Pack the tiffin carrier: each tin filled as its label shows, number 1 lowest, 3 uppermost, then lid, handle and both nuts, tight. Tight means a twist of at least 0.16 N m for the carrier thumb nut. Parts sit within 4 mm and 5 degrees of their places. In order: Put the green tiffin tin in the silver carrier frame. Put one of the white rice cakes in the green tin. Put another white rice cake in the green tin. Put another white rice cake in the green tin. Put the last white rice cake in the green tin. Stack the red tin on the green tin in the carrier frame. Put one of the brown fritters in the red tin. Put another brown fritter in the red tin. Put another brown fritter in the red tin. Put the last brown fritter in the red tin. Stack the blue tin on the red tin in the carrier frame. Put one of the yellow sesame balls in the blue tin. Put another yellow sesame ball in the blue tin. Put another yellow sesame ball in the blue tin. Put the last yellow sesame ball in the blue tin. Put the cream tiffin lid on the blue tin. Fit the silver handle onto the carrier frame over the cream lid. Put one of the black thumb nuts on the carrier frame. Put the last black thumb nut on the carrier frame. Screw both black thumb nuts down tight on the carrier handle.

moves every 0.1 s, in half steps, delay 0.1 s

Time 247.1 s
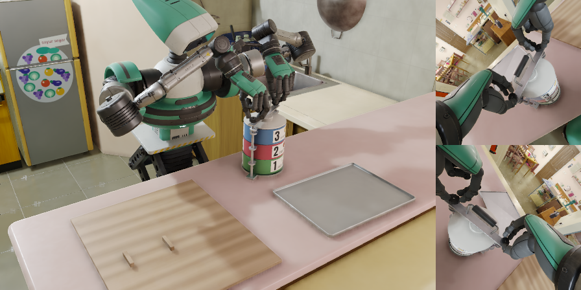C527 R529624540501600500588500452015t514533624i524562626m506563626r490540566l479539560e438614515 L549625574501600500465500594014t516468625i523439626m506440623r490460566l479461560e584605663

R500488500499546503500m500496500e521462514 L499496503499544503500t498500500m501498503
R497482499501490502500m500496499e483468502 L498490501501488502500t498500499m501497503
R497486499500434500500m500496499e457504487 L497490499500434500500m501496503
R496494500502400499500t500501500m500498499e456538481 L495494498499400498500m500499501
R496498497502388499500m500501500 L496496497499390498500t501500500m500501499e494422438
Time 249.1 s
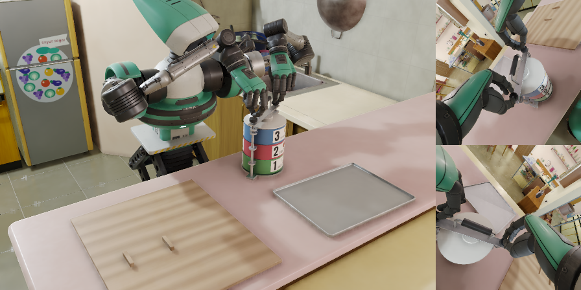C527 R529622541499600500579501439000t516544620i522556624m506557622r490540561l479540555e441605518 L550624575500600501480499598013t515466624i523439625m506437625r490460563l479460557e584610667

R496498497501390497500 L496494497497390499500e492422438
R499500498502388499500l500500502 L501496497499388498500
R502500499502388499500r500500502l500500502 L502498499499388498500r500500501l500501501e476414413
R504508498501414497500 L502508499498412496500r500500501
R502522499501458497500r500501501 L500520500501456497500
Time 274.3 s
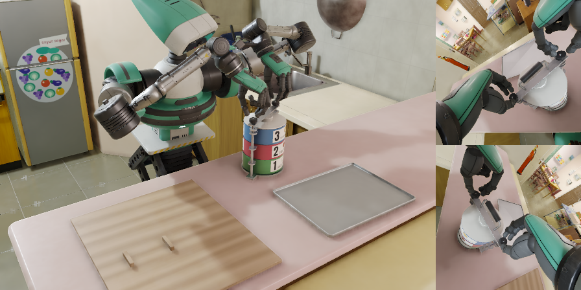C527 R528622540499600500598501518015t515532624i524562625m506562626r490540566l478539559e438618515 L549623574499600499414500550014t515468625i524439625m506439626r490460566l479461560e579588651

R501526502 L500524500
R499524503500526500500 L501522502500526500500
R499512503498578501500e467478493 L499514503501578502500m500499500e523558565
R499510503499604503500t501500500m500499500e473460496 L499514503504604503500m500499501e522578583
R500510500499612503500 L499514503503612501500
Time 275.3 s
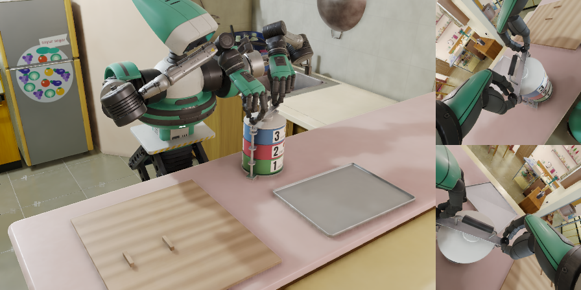C527 R529624541500600500573500431016t515532624i524562625m507564626r490540566l478539559e441607517 L549625575500600500490500599014t517468624i524439625m506439625r490460566l479461560e583609668

R497488499500424500500e465526485 L499488498499426498500t498500500e498456476
R496496500500396500500t499500500i500500499m499500500e460544481 L496494500499398498500t500500501m500501499e495432457
R497496499502390499500m500502500 L497496499499390498500t501500501
R501498497502390499500 L499498498499388498500e481412422
R503500496502390499500 L501498497499388498500
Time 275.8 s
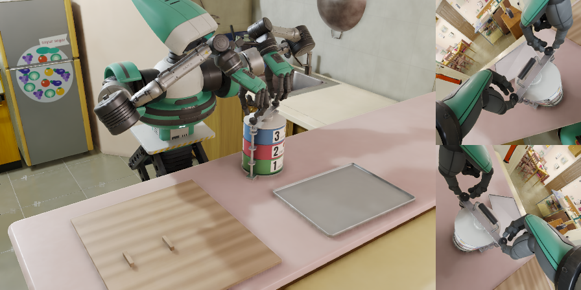C527 R528622541499600500599501488014t515532624i524561625m506560625r490540566l478539559e436614515 L549623575499600500433499574015t514468625i524439625m506438625r490460566l479461560e582597660

R502512499501420497500 L502508499499420498500
R500524500 L500524500
R498524501500526500500 L499524503502526499500e510518519
R499514503499578503500 L499514503503576501500e521554561
R498514501499604503500 L499514503503604501500e526584582
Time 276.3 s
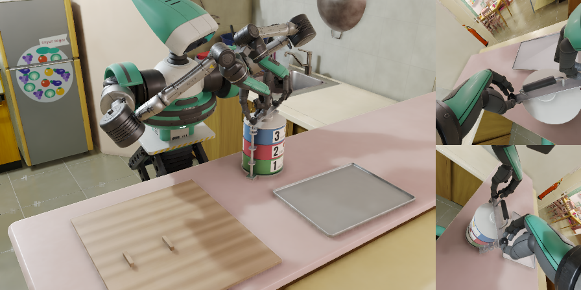C527 R529624540501600500594499535015t515532624i524562625m506561624r490540566l478539559e438621514 L549625574500600499406500535015t515468625i524439625m506439624r490460566l479461560e579587650

R499514498499612503500m500500502 L501514502503614501500e519598583
R501514497499614503500 L502514499503614501500t498500499e509590572
R499514498499614503500m500499503 L503514501503612501500m501500502e502576558
R499502498499582503500m500500503 L503502501501582502500t497499499m501499502e498544535
R499488498501536502500 L502488499499538503500
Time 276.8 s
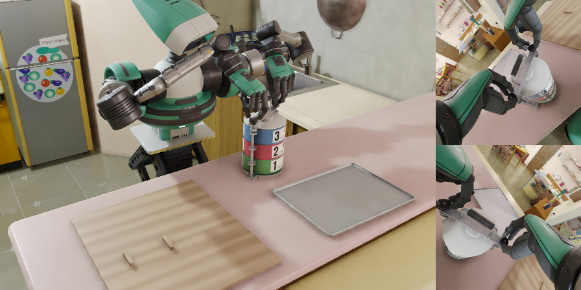C527 R529624540501600499575499434015t515532624i524562625m506561624r490540566l478539559e441606517 L549625574500600500485500599015t517468624i524439625m506439625r490460566l479461560e583609669

R499486498m500501502 L501484497t496499500
R499488498500502500500 Lt499500500
Rm500500499 Lt501500501
Lm499500499
L501500502
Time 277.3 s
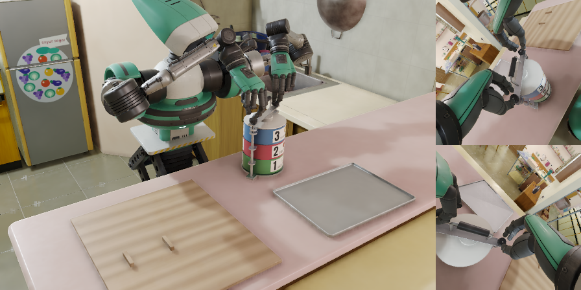C527 R529622540500600500570500428015t515532624i524562625m506562627r490540566l478539559e442604518 L549623574499600500494500600014t514468624i524439625m507438626r490460566l479461560e583609669

R500502500500468500500 L500500500499468498500
R500502500500422500500 L500500500501422497500
R496498497502396499500 L496498497499396498500
R495498496502390499500 L495498496499388498500e491416437
R498500496502388499500 L499498498499388498500
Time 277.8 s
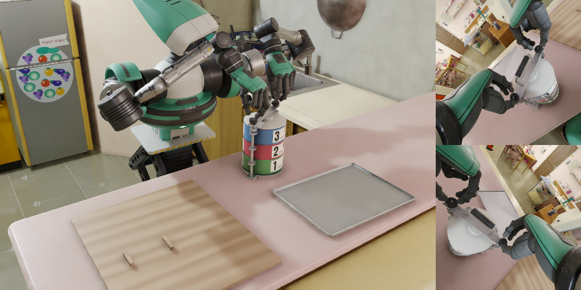C527 R529622541499600500595501468015t515532624i524562625m506562626r490540566l478539559e437611515 L550623575500600500450500586014t515468625i524439625m506438625r490460566l479461560e583602663

R502500499502390499500 L502498499499390498500e470410419
R503510501501422497500 L502510499499422498500
R502524499501466497500 L502524499502466499500
R500524500500524500500 L501524502503524501500
R498516501499578503500 L500512504503576501500
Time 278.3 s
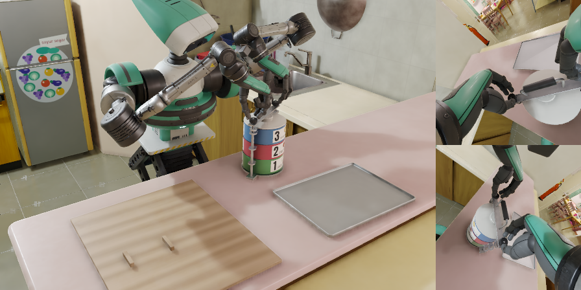C527 R529624540501600500591499542015t515532624i524562625m506561625r490540566l478539559e439621515 L549626574500600499404500528015t515468625i524439625m506438625r490460566l479461560e578585648

R498514501499606503500e473462496 L502512504503606501500e525584584
R499514498499612503500e493450504 L503514501503614501500m501501501e517592586
R499514498500614504500e519448510 L502514499501614502500e509590577
R499514498501612502500e540446519 L503512501501612502500t497500500
R502504499499582503500m500499502e539462518 L503502501500580500500t496500499
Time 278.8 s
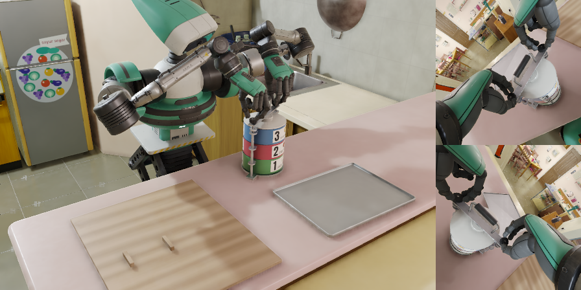C527 R529624540501600500586499449015t515532624i524562625m506562624r490540566l478539559e439608516 L549626574500600500469499595015t517468625i524439625m506438625r490460566l479461560e583607668

R499488498499536503500 L504486498498536501500
R499484498501478502500m500500502 L501484497500478500500
R497490499500424500500 L499490498499424498500t499500500
R497496499502396499500m500500499 L496494500499396498500t501500501
R496498497502390499500 L496496497497390499500e489420438
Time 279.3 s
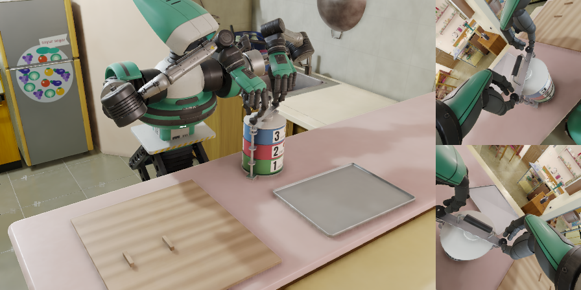C527 R529622541499600500586500450015t515532624i524562625m506562626r490540566l478539559e439609516 L550624575500600501468499595015t513468624i524439625m507439626r490460566l479461560e583605666

R501498497502390499500 L501498497499388498500
R504500498502390499500 L504498498499390498500e469410417
R502512499501420497500 L502508499499422498500
R500526500 L500522500501466497500
R498524501500526500500 L499524503502524499500
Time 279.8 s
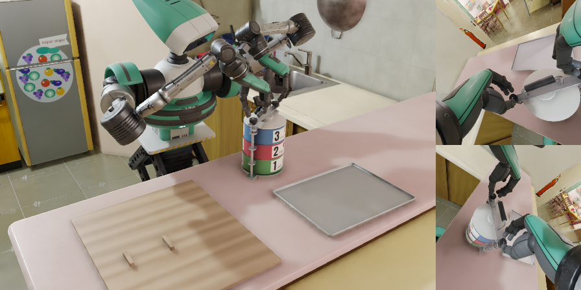C527 R529624540500600500591500542015t515532624i524562625m506561625r490540566l478539559e439621515 L549625574500600499404500528015t514468625i524439625m507439626r490460566l479461560e578585648

R498514501499578503500e467478493 L497514504503578501500
R498514501500604504500m500501502 L499514503503606501500m499499500
R500514500499612503500 L501514502503612501500
R499514498499614503500 L503514501503614501500t498500500
R499514498499612503500m500500503 L503512501501614502500m500500501
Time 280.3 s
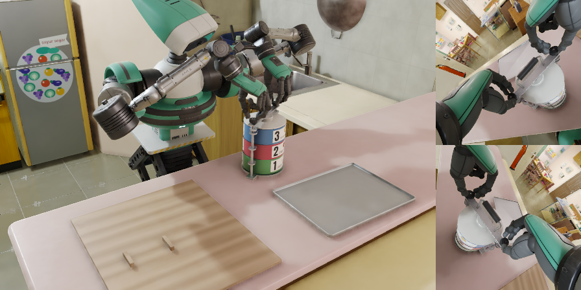C527 R529624541501600500597499478015t514532624i524562625m506562624r490540566l478539559e435614514 L549626574500600500441500581015t517468625i524439625m506438625r490460566l479461560e583600662

R499502498499582503500 L504502500499582503500
R502488499 L504486498t497499499e498508513
R501486497501478502500 L503484496499476498500e497478495
R499488498502424499500 L499488498499424498500e497454477
R495496498502396499500m500499499 L496494500499398498500t500501500e499440451
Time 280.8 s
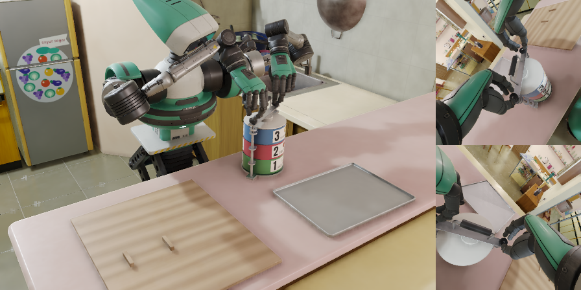C527 R529622540500600500576500435015t514532624i524562625m506562627r490540566l478539559e441607517 L550624574500600500484500599014t514467624i524439625m506438625r490460566l479461560e583608668

R495498498502390499500 L496496497499390498500
R501500497502390499500 L501498497499388498500t501500501
R503500496501390497500m500500499 L504500498499390498500
R502510499501422497500 L502510499499422498500e479446436
R500524500 L499524498e490480473
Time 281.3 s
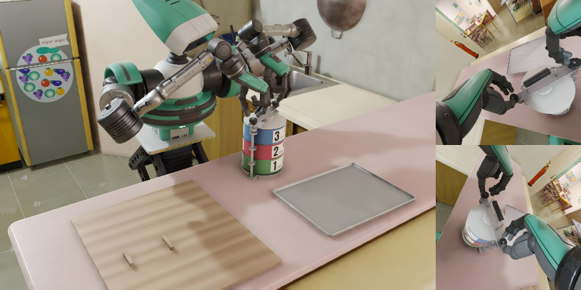C527 R529622540499600500596501529015t514532624i524562625m506561626r490540566l478539559e438619515 L549623574499600500409499541015t514468625i524439625m506438625r490460566l479461560e580589650

R499524503498526501500e479502495 L498522501500524500500
R499514503499576503500 L497514504503576501500
R500514500499604503500m500501502 L502514504503604501500t500501500
R501514497499612503500 L503514501503614501500m501502500
R499514498499614503500 L503514501503614501500t498502500
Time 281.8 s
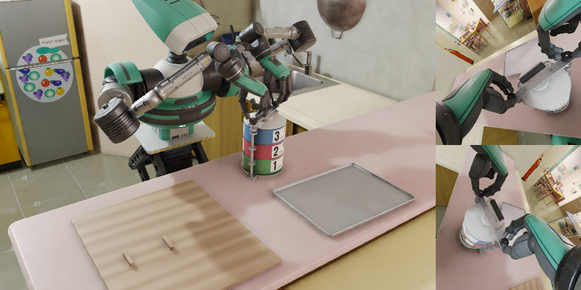C527 R529624541501600500600499498015t514532624i524562625m506562624r490540566l478539559e435617514 L549626574500600500426500567014t517466624i524439625m506437626r490460566l479461560e582596657

R499512498499612503500m500500503 L504512500501612502500t497502500
R499502498499580503500 L504500500500582500500m500502499
R502486499501536502500 L504486498t496502501
R501484497501478502500m501501502e486498496 L501484497498476501500
R497488499500424500500e462524484 L497488499498424501500t499500500e498458479
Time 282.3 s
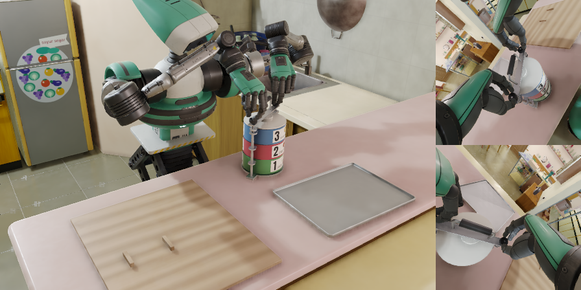C527 R529623540500600500571500429015t514532624i524562625m506561626r490540566l478539559e443607518 L550625574500600501493499600015t515469624i524439625m507439625r490460566l479461560e583610668

R495496498502396499500m500500499e460546481 L496494500499398498500t501499500m500500501e494432455
R496498497502390499500 L497494499498390496500
R501500497502390499500 L501498497499388498500t501499500m500499500
R504500498502390499500 L503498496499390498500e470408419
R504500498501422497500 L502498499501422497500
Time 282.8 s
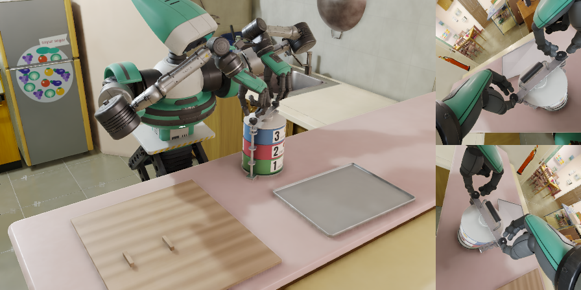C527 R528622540499600500600501508015t514532624i524562625m506562626r490540566l478539559e437617514 L549623574499600500419500559015t514468625i524439625m507439626r490460566l479461560e582594655

R500500500501466497500 L500498500501464497500
L499500503
hold
R500500500500500500500
hold
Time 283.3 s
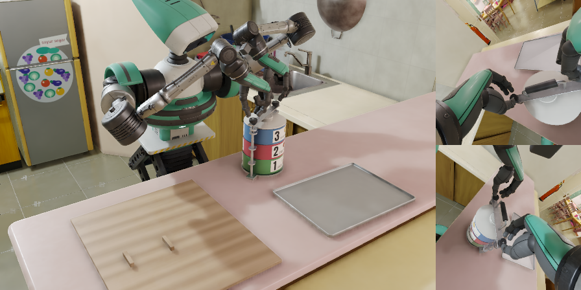C527 R529622540500600500590500543015t514532624i524562625m506562626r490540566l478539559e440620515 L549623574500600500404500527015t515468624i524439625m507438625r490460566l479461560e578585647

hold
hold
R498516501 L498514501
R498530501500508500500 L498528501500508500500
R498524501498546501500 L500524500501546502500
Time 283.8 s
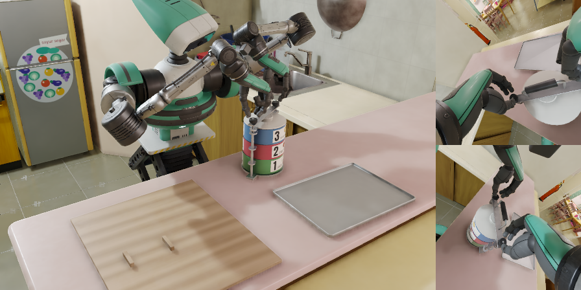C527 R529623540500600500590500543015t514532624i524562625m506562626r490540566l478539559e439621515 L549624574500600500404500527015t515468624i524439625m507438625r490460566l479461560e578585647

R497516499499588503500 L500514500502588504500m500500501e525568575
R499514498499608503500 L500514500501608502500m500501501e522588588
R499514498500612504500 L500514500503612501500e518594584
R499514498502612504500 L502514499503614501500e507586571
R499512498501606502500m500500502 L502512499501606502500m500501502
